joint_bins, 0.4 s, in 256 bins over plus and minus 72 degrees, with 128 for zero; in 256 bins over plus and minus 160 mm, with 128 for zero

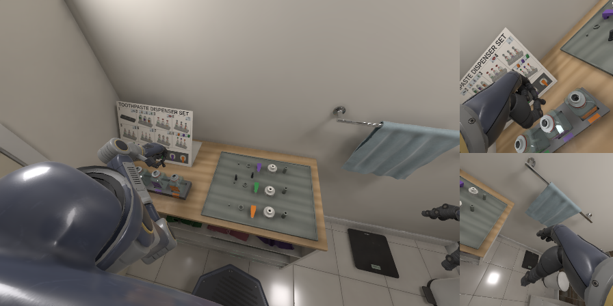R joints 50 34 -13 117 35 -115 -17, 411 -360 335, 0 0 -100, 100 9 0, 96, tips 15 -12 123, 21 106 124, 4 106 125, -13 107 122, -28 104 102. L joints 60 18 0 91 33 -86 -53, 378 505 159, 5 0 -100, -100 -4 -5, 0, tips 17 -35 106, 19 -56 108, 6 -44 68, -10 -41 61, -22 -39 56. Torso joints 714. Base. Head 26 50. Camera 102 34 770, 58 28 -77, 44 -90 0

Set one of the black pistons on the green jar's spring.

128 128 128 128 128 128 128 255 128 128 128 128 128 128 128 128 128 128 128 128 128 128 128 141 150 135 101 131 123 111 0 128 128 128 128 128 128 128 128 128 128 128 128 128 128 128 128 128 128 128 128 128
